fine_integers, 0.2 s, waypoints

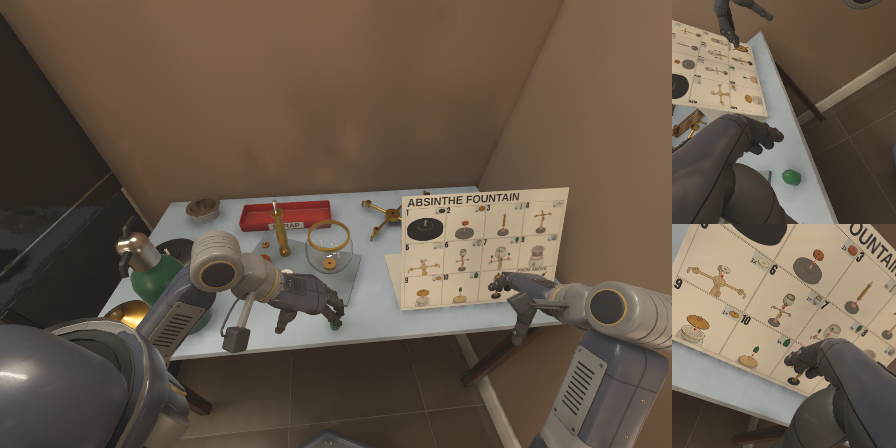R 464 -234 131, 0 0 -100, 98 20 0, 96, tips 15 -12 123, 21 106 124, 4 106 125, -13 107 122, -28 104 102. L 314 145 133, 0 0 -100, -46 89 0, 96, tips 15 12 123, 21 -106 124, 4 -106 125, -13 -107 122, -28 -104 102. Base. Head 18 43. Camera 115 24 617, 70 22 -68, 30 -95 0
46351,-23368,13135,-19867,-24300,16,9600,1494,-1203,12307,2111,10568,12423,396,10636,12531,-1254,10672,12161,-2814,10438,10221,31373,14470,13308,-7354,30525,36,9600,1508,1202,12308,2108,-10567,12423,399,-10621,12530,-1252,-10690,12154,-2812,-10438,10221,0,0,0,3082,7455

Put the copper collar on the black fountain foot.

46293,-23353,13177,-19883,-24320,27,9600,1492,-1200,12307,2112,10562,12425,393,10631,12533,-1256,10666,12164,-2815,10434,10224,31318,14476,13332,-7353,30513,-5,9600,1508,1202,12308,2108,-10567,12423,399,-10620,12530,-1252,-10690,12154,-2812,-10438,10222,2215,-1249,-87,3084,7456
